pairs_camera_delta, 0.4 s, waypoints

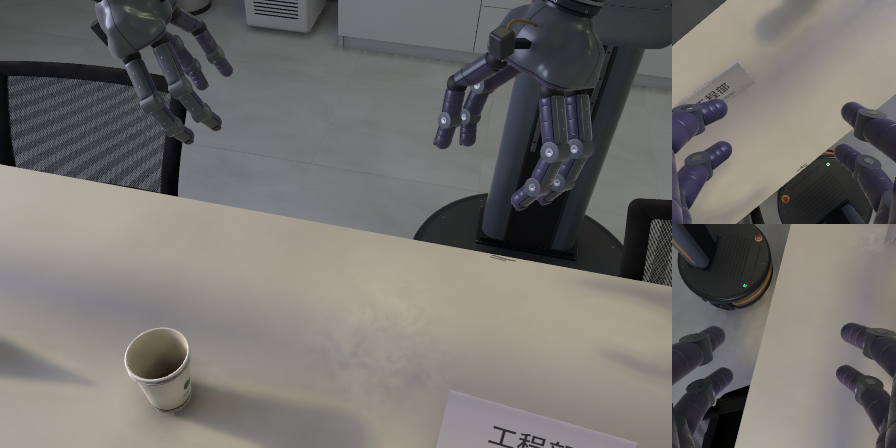R -177 -170 887, 49 62 61, -1 70 -71, 104, tips 22 -62 176, 22 61 176, -22 61 176, -22 -61 176. L 177 -69 735, -27 80 53, -57 -58 58, 102, tips 22 61 176, 22 -61 176, -22 -61 176, -22 61 176. Camera 773, 0 -71 -70

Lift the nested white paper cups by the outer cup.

R: position x=-7 y=+36 z=+8 rotation rx=-3.0 ry=+25.2 rz=+9.4 grip=-1 thumb thumb_x=+0 thumb_y=+0 thumb_z=+0 index index_x=+0 index_y=+1 index_z=+0 middle middle_x=+0 middle_y=+1 middle_z=+0 ring ring_x=+0 ring_y=-1 ring_z=+0 | L: position x=-32 y=+1 z=+13 rotation rx=-3.3 ry=+5.1 rz=+13.6 grip=+1 thumb thumb_x=+0 thumb_y=+0 thumb_z=+0 index index_x=+0 index_y=+0 index_z=-1 middle middle_x=+0 middle_y=+0 middle_z=-1 ring ring_x=+0 ring_y=+0 ring_z=-1
